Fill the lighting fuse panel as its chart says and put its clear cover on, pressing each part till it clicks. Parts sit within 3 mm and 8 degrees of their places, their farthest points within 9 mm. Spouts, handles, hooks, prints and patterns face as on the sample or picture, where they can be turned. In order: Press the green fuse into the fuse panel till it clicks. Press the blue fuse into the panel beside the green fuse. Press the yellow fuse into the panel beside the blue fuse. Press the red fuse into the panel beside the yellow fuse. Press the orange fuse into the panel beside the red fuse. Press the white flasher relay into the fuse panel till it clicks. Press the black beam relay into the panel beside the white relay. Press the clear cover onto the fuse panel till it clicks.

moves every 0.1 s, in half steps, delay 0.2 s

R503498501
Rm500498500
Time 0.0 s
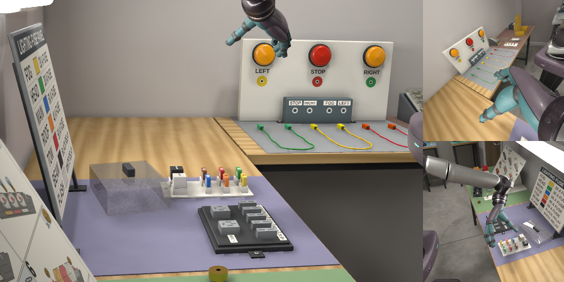C513 R523520579464564567590505544096t515488623i521606624m504606625r487607622l472604602e598454542

Ri498500500m500481499r500489501l500498501
Ri496500500m500456485r500458494l502476507
Ri495500500m502445462r502437467l506446496
Rm502459456r503450448l507439468
Ri498500500m502483469l505462455
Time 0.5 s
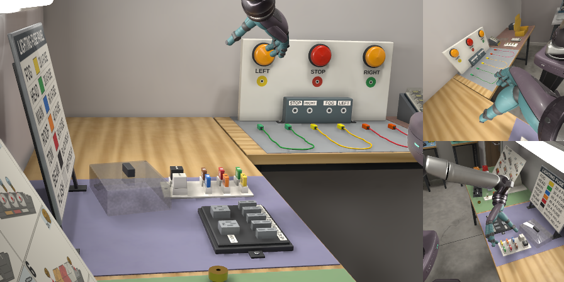C513 R523520579464564567590505544080t515488623i517606624m504561609r488562613l474576609e598454542

R503500503l501489465
Rm500499494l500500486
Rt500501500i500499500m500500496r500500495l500501494
R503500503502496499500t500512501i500489501
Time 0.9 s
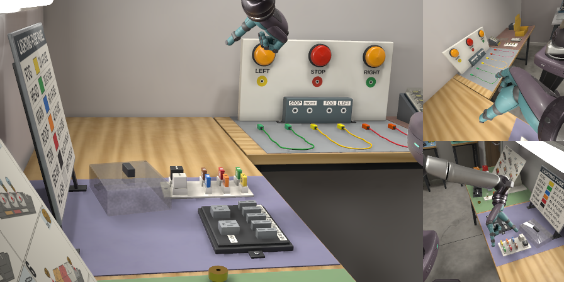C513 R523520579464564567590505544072t515488623i515605624m506544577r490540571l478538563e598454542

R503504501505492496500t500514501i500488501
R502510499509482491500t500515501i500485501
R502514499516474486500t500513500i500486500
R503518497519466483500t500513500i500487500
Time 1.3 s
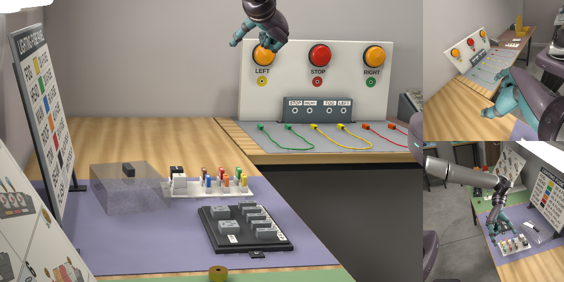C513 R524521579463564567589503546054t515500624i516594625m506544575r490540566l479539560e598453542

R505518496521464479500t500513500i500488500
R505518496522462477500t500511500i500488500
R505518496523464474500t500509500i500488500
R503516497523464474500t500509500i500489500
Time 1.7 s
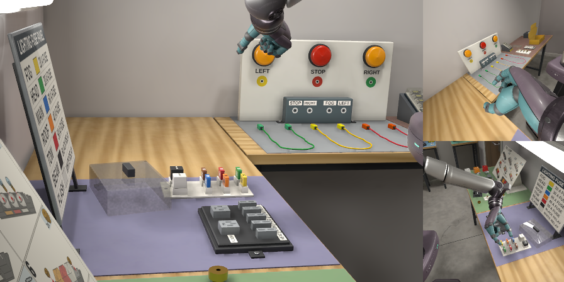C513 R523524579456561567577487563027t515517624i516575625m506544575r490540566l479539560e599453540

R505514496523466472500t500509500i500495500
R505512496523466472500t500502500
R505512496522466470500t501508498i501490498m500500499r500501499l500500499
R505512496522466470500t500503500i500498500m500500499r500501500
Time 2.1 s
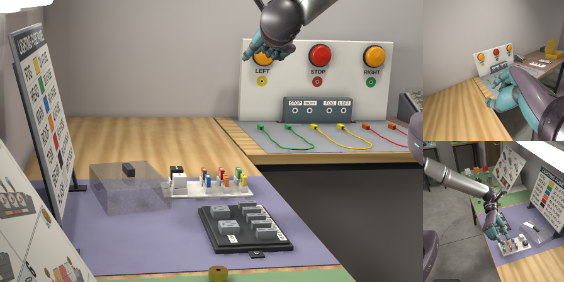C513 R523526578453559565560467573013t515527625i516566625m506544575r490540566l479539560e600453539

R505512496522466470500t501513497i501489497m500500498r500500498l500500499
R504510494522466470500t499498501i499502501m500500501r499500500l501500500
R506510493522468470500t499498501i499504501m500500501
R504510494521468469500r500500501
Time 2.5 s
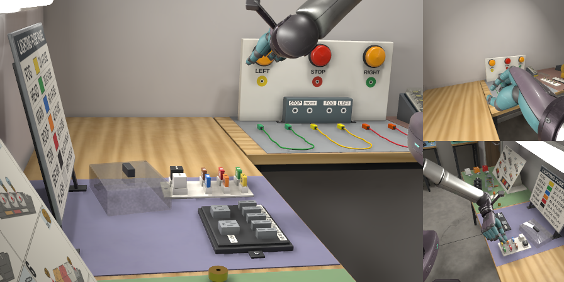C513 R524528577451560563541452577001t516534623i516558624m506544573r490540565l478539559e601453539

R504510494521468469500
R504510494521468469500
R503510492521468469500
R505510491523470468500
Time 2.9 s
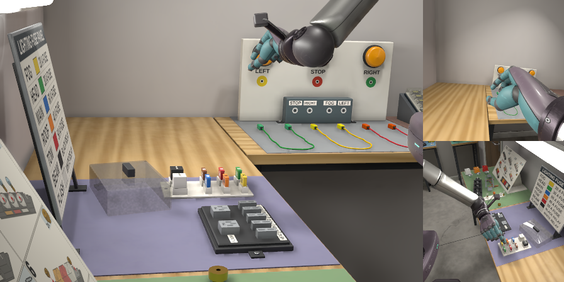C513 R524530575450561561517437576009t515530625i515564625m506544574r490540566l479539559e603452539

R502510490523470468500
R502510490522470466500
R502510490522470466500
R502512490520470467500
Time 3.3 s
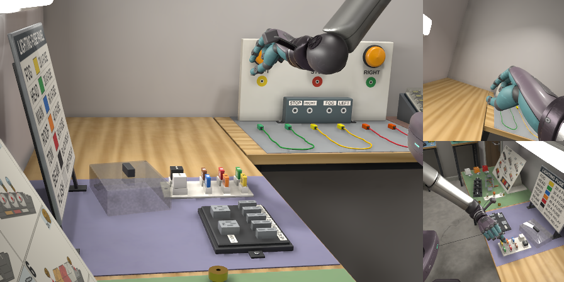C513 R524532573451563561489427567009t515530625i515564625m506544574r490540566l479539559e606451540

R504512489520470467500
R501514488520470467500
R501514488522470466500
R501514487522470466500
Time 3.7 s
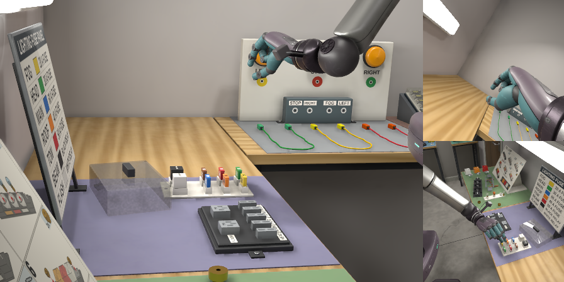C513 R524534571454565560464424555009t515530625i515564625m506544574r490540566l479539559e608449542

R501516487522472466500
R500518485521472464500
R499520483521472464500
R499520483521472464500
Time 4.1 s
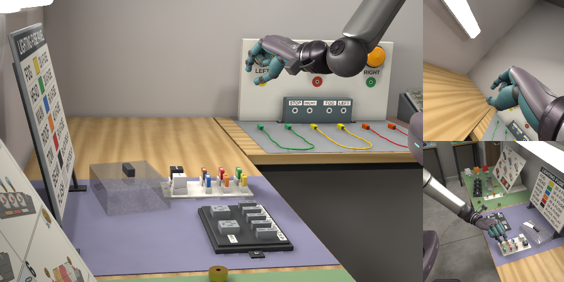C513 R524537569456566561445427540009t515530625i515564625m506544574r490540566l479539559e610449543

R496522482519472465500
R495524480518474463500
R495526478520474462500
R494528476520476462500
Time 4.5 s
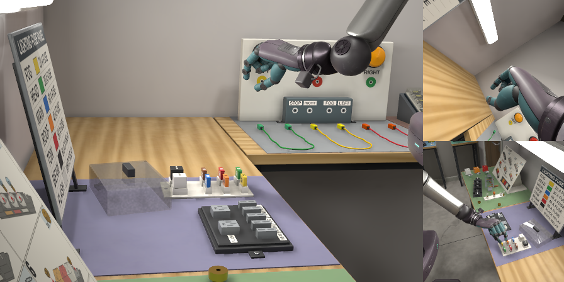C513 R523541566461568562424439520009t515530625i515564625m506544574r490540566l479539559e612448545

R493532475520476462500
R490536474519476460500
R489542470519478460500
R488548468519478459500
